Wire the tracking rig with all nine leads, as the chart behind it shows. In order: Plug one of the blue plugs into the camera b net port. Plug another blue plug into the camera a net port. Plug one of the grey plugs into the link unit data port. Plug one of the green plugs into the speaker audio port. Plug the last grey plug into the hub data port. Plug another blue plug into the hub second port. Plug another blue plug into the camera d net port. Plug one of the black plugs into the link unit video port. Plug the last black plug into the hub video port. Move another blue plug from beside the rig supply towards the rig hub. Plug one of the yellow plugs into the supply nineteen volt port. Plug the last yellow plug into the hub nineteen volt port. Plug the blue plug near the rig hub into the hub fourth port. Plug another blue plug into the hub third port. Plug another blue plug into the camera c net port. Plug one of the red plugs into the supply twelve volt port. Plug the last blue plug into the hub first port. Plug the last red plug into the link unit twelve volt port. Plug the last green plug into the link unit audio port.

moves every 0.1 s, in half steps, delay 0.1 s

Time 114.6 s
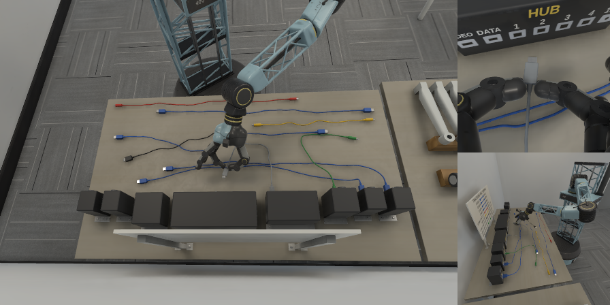C567 R481725326484573433403500522008t500479660i530594676m500511661r470594677e572653454

R539518459500462494500e473554470
R523532462500474494500e475528462
R508530470500486497500e481508464
R500522479
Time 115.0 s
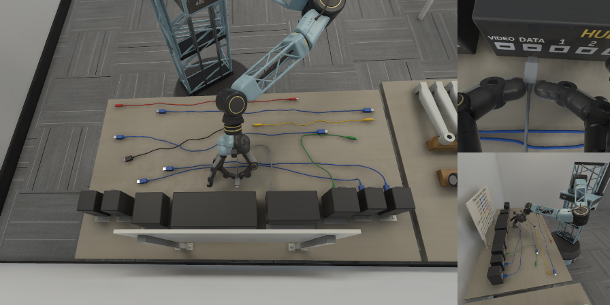C567 R490729317503572431400502498008t500479660i530594676m500511661r470594677e567663449

R499514486t500517489m500477485
R498506490t500513491i500498501m500482489r500498501
Rt500510494i500497501m500487493r500497501
Ri500499501r500499500
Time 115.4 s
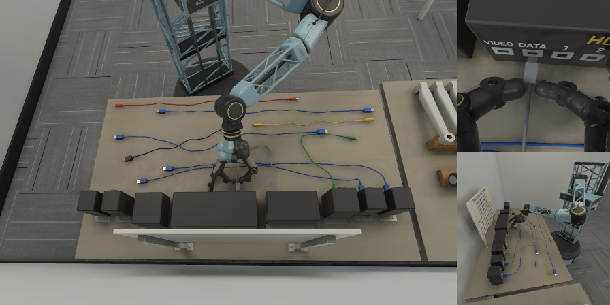C567 R489731314504573431400502497008t500479660i530593677m500511661r470593677e565664445

R500500500
Rt500510494i500501499r500502499
hold
R501500499500502500500
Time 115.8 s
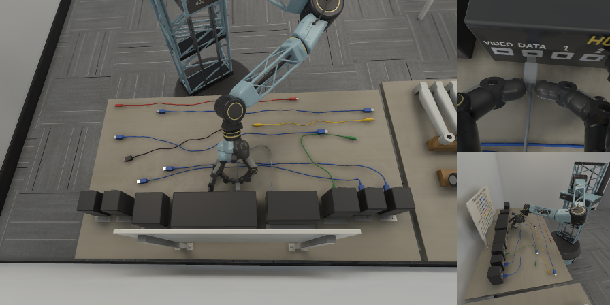C567 R489731314504573431400502497008t500479659i530593677m500511662r470593677e565664445

R501502496
R500502494500502500500
R500500494
R500500494500502500500
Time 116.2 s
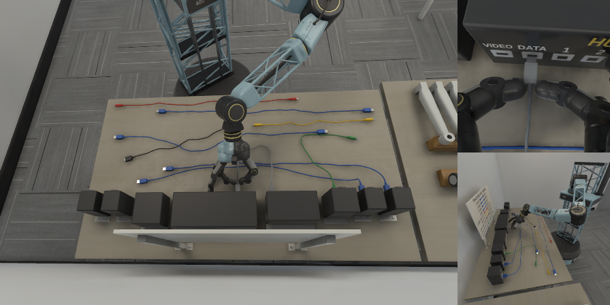C567 R489731313503573431400502498008t500479659i530593676m500511662r470593677e565663445

R498500493
R498500493500502500500i500501500m500485491r500501499
R500500492500502500500t500512493m500482489
Rt500513492m500480487
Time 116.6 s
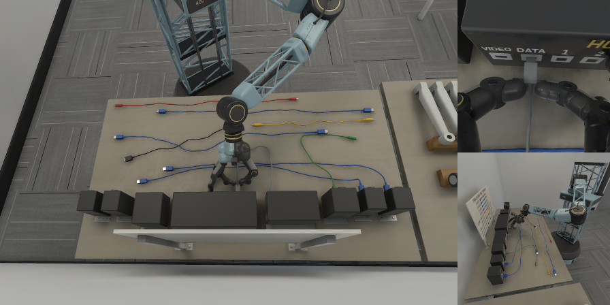C567 R489731313502573431400502500009t500479659i530594676m500511662r470594676e565663445

Rt500515491m500478485r500501500
Rt500516490m500476483
Rt500518489m500473481
R500500494500500500500
R500500497502506504500
R500500497503510505500
R501498496502504504500
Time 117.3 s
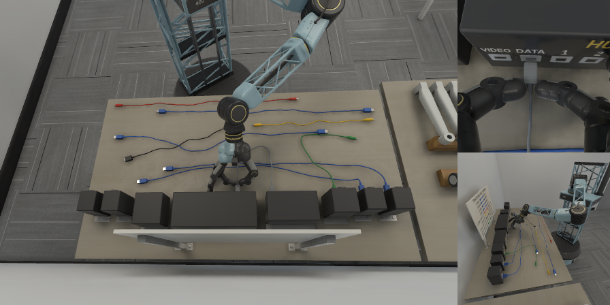C567 R489731313499573432400501502008t500480659i530594676m500511662r470595676e566661445

R500498492501496501500
R499500489500498500500e494510495
R499500486500504500500
R501502484500508500500
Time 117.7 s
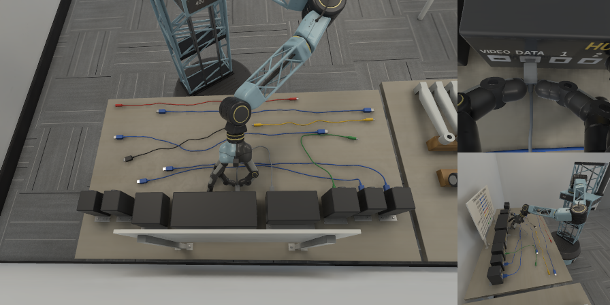C567 R489731312498574433400500503009t500480659i530594676m500512662r470595676e566661445

R499502483499508499500
R499504483499508499500
R499504480500508500500
R497504476500508500500
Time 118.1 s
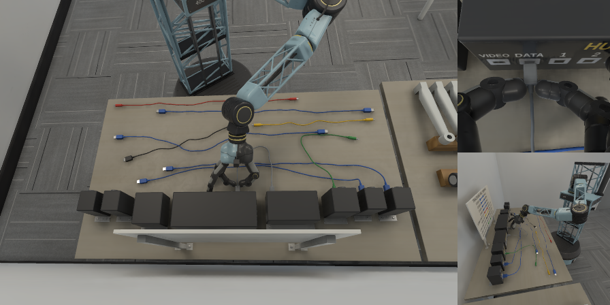C567 R490731312495574432400500508009t500480659i530594676m500512662r470595676e567659445

R497506479500508500500
R497504492500502500500
R497500497500498500500
R499500499500498500500
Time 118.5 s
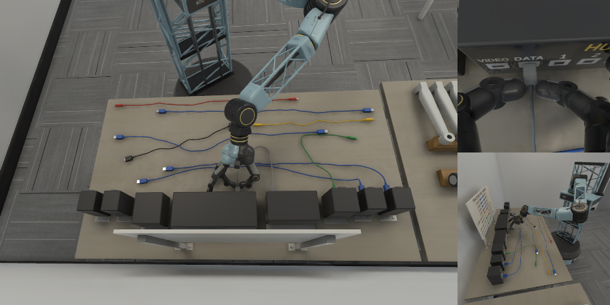C567 R490731311492573433401499511009t500479659i530594676m500511662r470595676e567658445

hold
R497500497
R499500499
Rt500513493m500480487
Rt500504498m500494497
Rt500499500m500501500
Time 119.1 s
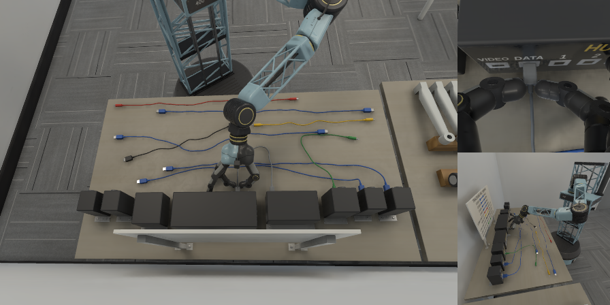C567 R489731311493573432400499510009t500479659i530594676m500511662r470595676e567658445

hold
Rt500499500m500502500
Rt500498500m500502500
Rt500496500m500504500
Rt500492500i500511494m500508499r500511494
Rt500495499i500520489m500508498r500519489
Rt500499499i500520489r500520488
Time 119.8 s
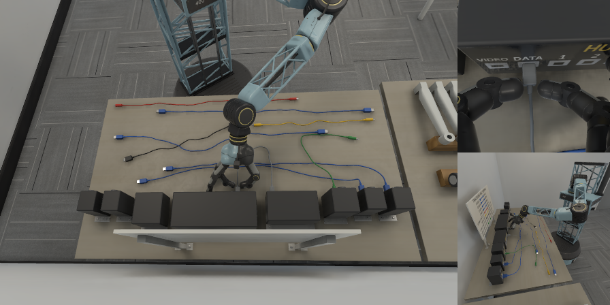C567 R489731311493573433400499510017t500475659i530596675m500516662r470597675e567658445

Rt500503499i500518488m500502499r500518488
Rt500504500i500512491r500511492
R500498503t500504500i500508493r500508494
R498490517r500504496
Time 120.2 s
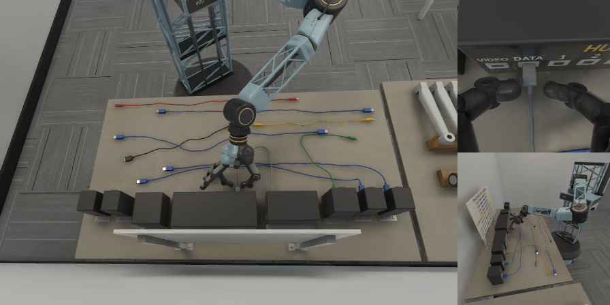C567 R489731311493573433400499510022t500475658i530622660m500521660r470621660e567658445

R496478534500504500500i500501499e516486525
R493458550500516500500i500503497r500502498e526458537
R482448553501532501500i500503497e530426535
R458454541503544503500i500505496
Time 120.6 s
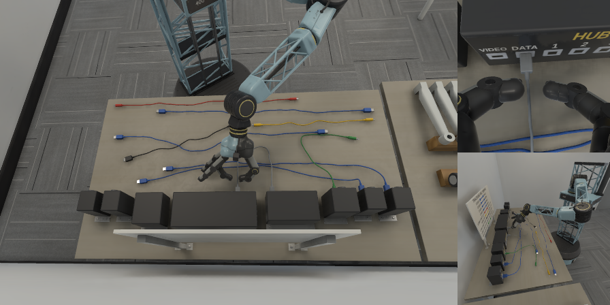C567 R488724319488573433402500518020t500477658i530621660m500521660r470624657e572649452

R439468523503548503500i500503497
R436478512502548504500
R441482512502546504500i500504496
R451490510503542503500i500503497e479412457
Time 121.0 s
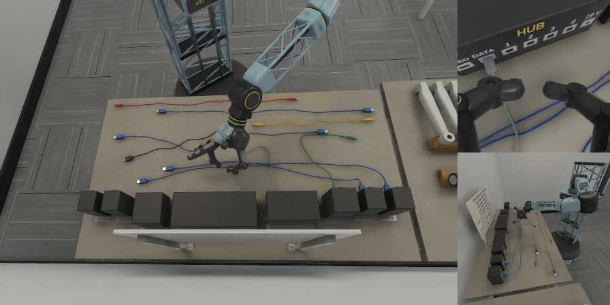C567 R477718324468574441412498547020t500477658i530620661m500521660r470625656e572633448

R456500507503536503500e476440457
R459504504503534503500e484486470
R456506504503536503500i500503497e496548483
R452512508503538503500i500503497e498588493
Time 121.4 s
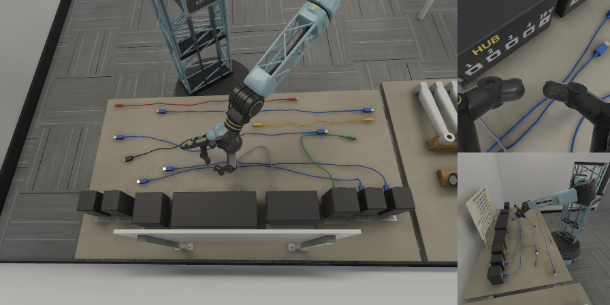C567 R467718326452574453428497569020t500477658i530619662m500521660r470625656e568620440

R450512509503540503500i500503497e492590488
R444514509501544501500i500503497e477582469
R435518509501550501500i500503497e466578457
R431522511503552503500i500504496e456568445
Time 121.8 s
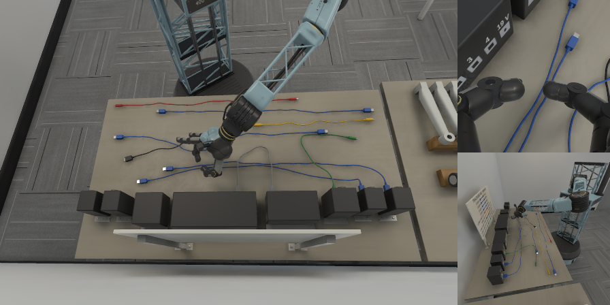C567 R455720328439574472452494588020t500477658i530617664m500521660r470625656e566638436

R430524513504550501500e448558438
R431526511503546500500i500506495
R437528511503540500500
R451524507503528500500
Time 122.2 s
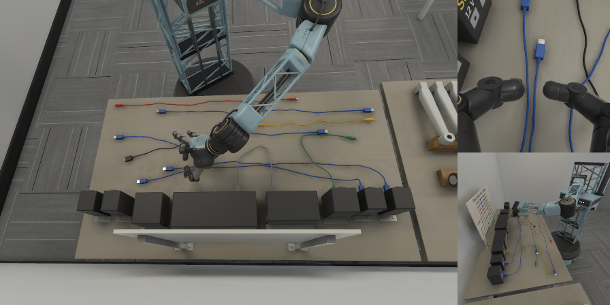C567 R440725332433574498489492599020t500477658i530616665m500521660r470625656e555651423

R468518506500516500500i500505496
R486508504500508500500i500505496
R496502502i500505496
Ri500504496
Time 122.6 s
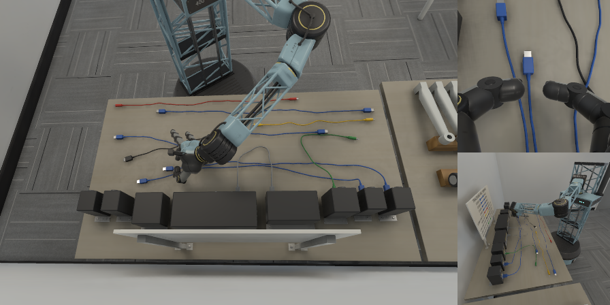C567 R432729333433574509504491600020t500477658i530620661m500521660r470625656e549655416

Ri500503497
hold
R496506499
R489512498
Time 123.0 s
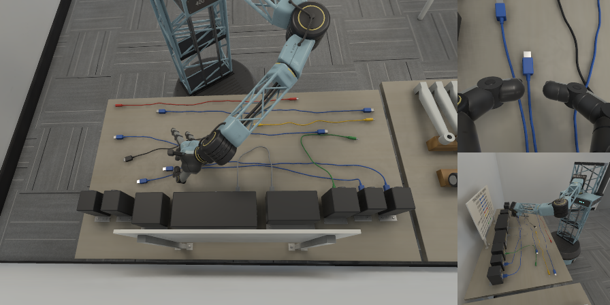C567 R432729333433574509504491600020t500477658i530624657m500521660r470625656e548655416

R479524500500498500500
R473534500
R477538501e484528494
R489536498
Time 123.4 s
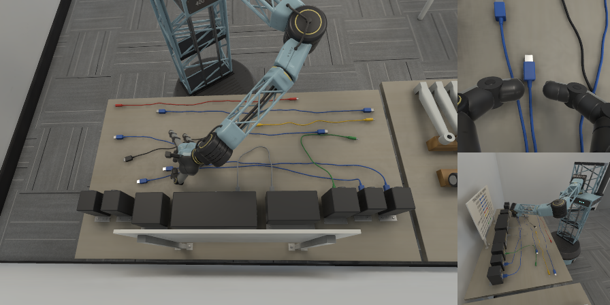C567 R428734333433574509503491600020t500477658i530624657m500521660r470625656e546657414

R496526499
R497516500
R499508501
Rr500499501
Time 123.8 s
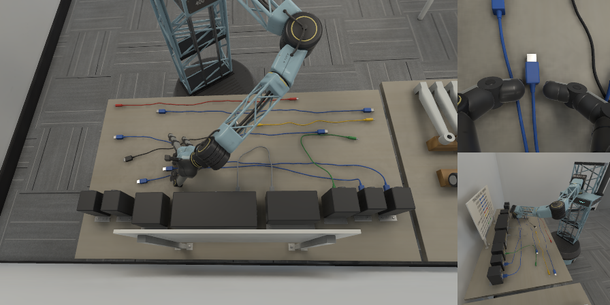C567 R427740333433574509503491600020t500478657i530624657m500521660r470626656e544661414

Rt500501501m500499500
Rt500504501m500495500
hold
Rt500499500m500495500
Rm500495500
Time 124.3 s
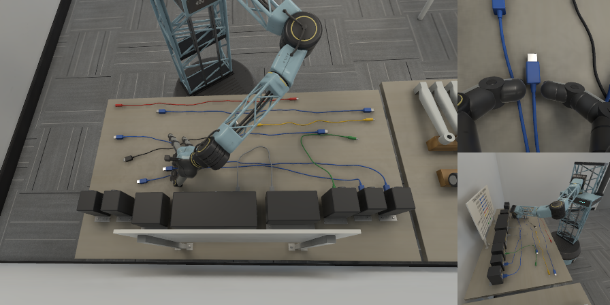C567 R427740332433574509503491600015t500479658i530624657m500517660r470626655e544661413

Rm500495500
Rm500495500
Rm500495500
Rm500495500
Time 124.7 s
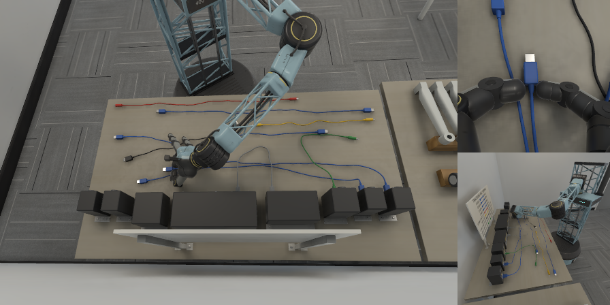C567 R426740333433574509503491600010t500478657i530624657m500512660r470626656e544661413

Rt500505499i500498502m500492495r500496503
Rt500512496i500493506m500483489r500493506
Rt500517492m500476482r500493506
Ri500492506r500493506
Rt500517491i500492506m500475482r500493506
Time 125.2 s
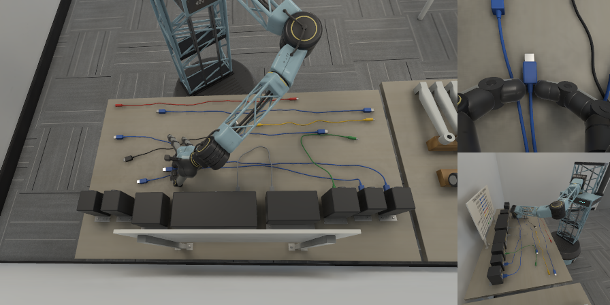C567 R427740333433574509503491600009t500479657i530619661m500511661r470624657e544661413

Ri500492506r500492506
Ri500492505
R499506501i500492505r500492506
Ri500492505m500474482
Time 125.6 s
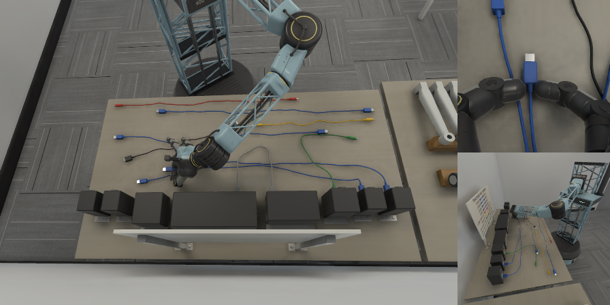C567 R427740333433574509503490599009t500479658i530609669m500511661r470622659e544661413

Ri500492505r500492506
Ri500492504
hold
hold
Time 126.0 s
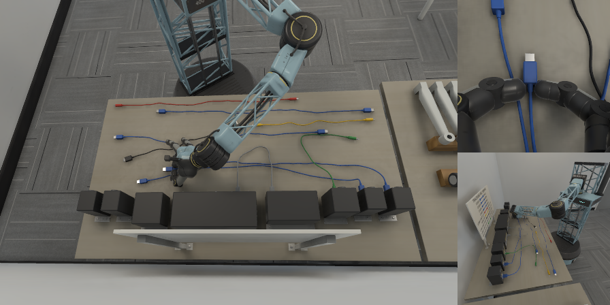C567 R427740333434574509503490599009t500479658i530601674m500511661r470621659e544661413

R500506500t500518491i500496501r500492506
hold
R501506501
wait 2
R501502501
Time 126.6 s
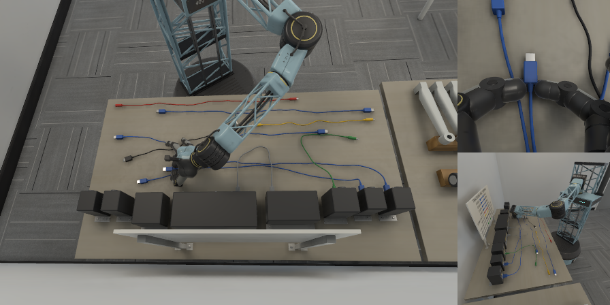C567 R427740333433574509503490599009t500479659i530594676m500511662r470620660e544660413

R501498501
R500492500t500518490m500473481r500492506
R500486500
R503474500499498501500t500518489r500492505
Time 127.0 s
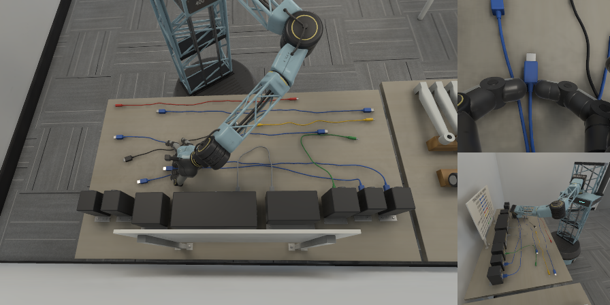C567 R427738333434574509503490599008t500480659i530594676m500511662r470615664e545659414

R508466500499494501500r500492505
R525462499497478500500r500492505e540476536
R541462499497460500500r500493504
R550466501497450500500r500493504
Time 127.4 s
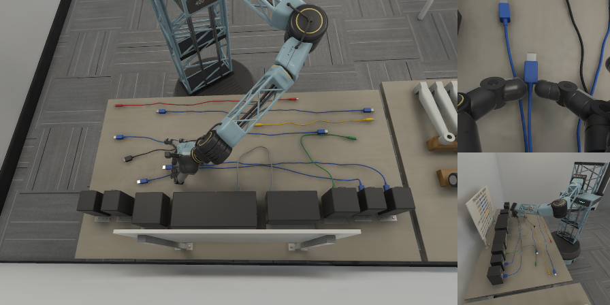C567 R429732332433574503495491599008t500480659i530594676m500511662r470607669e549655417

R549472499497446500500r500494504
R543482500497452500500e541428539
R537490501497460500500r500494503e526434525
R533496500497464500500e517436517
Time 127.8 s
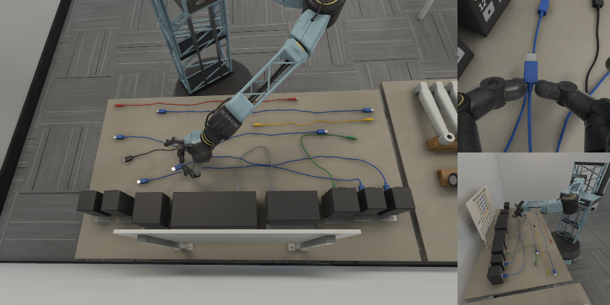C567 R440726332437574476458493590008t500480659i530594676m500511662r470600674e560641428

R531496501499466499500e515464522
R528498501499468499500e520512531
R530498500499468499500e522548541
R528498498499466499500e520568544
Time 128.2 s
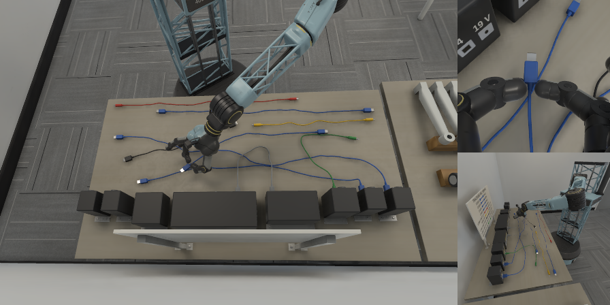C567 R447725331446574460436495577008t500480659i530594676m500511662r470595676e564634433

R532494494499460499500e515576546
R535500494499456499500e507586541
R542500486497450497500e498596536
R547500477497446497500e486600525
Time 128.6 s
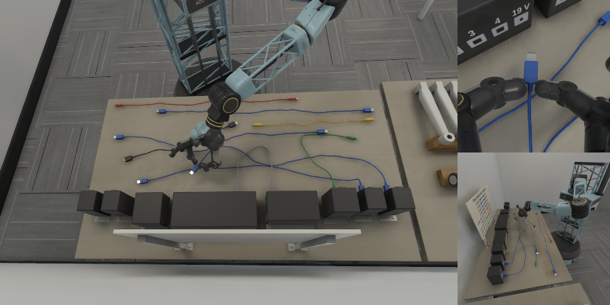C567 R454725330460574446417495555008t500480659i530594676m500511662r470595676e568650443

R549502472498444496500e480576504
R551504470498444496500e480530480
R538514467498454496500e478516467
R523528465500468497500e476508460
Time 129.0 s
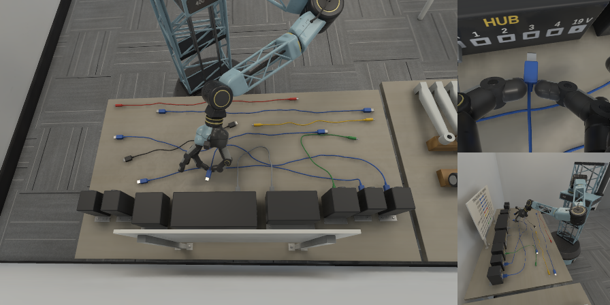C567 R467725324489573432401497514008t500480659i530594676m500511662r470595676e564664442

R512532471500482497500e481504467
R504526477e486506480
R501516484e491506489
R499506489e494502492
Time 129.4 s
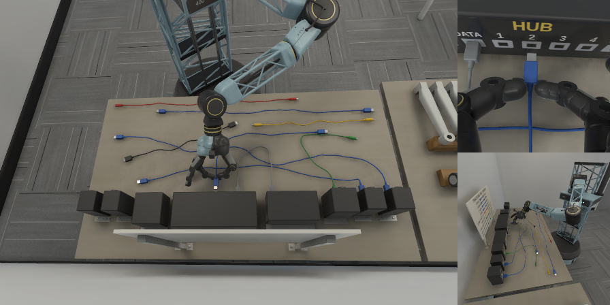C567 R470730318497573431400498502008t500480659i530594676m500511662r470595676e561665438

R500500494
hold
R500500500
hold
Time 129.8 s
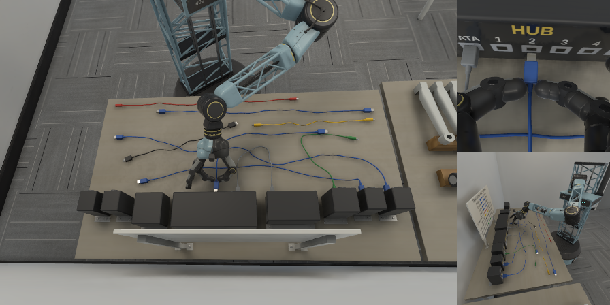C567 R470731316497573431400499503008t500480659i530594676m500511662r470595676e560665437

hold
R498504496501498499500
R497508492501496496500
R498506490501496496500
R500502494
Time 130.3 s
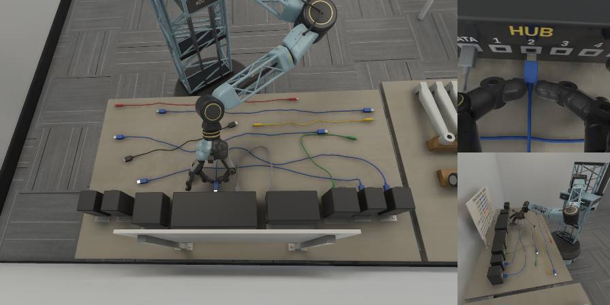C567 R469732315500573432400501500008t500480659i530594676m500511662r470595676e559666434

R500500494500502500500
R498500493
R500500492500500500500
R501500490500498500500
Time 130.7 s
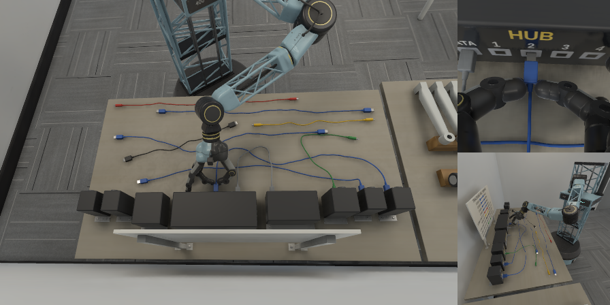C567 R469732314500573432400501501008t500480659i530594676m500511662r470595676e558665434

R499502489
R499500489
R501500487500502500500
R501500484500506500500e498496496
